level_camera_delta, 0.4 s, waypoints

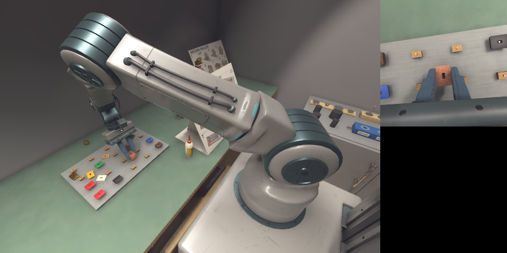R -234 517 474, 32 91 -25, -62 0 -79, 22. Base. Camera 562, 1 62 78, 100 -1 0

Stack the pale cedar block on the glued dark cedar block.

R519434532500485499490
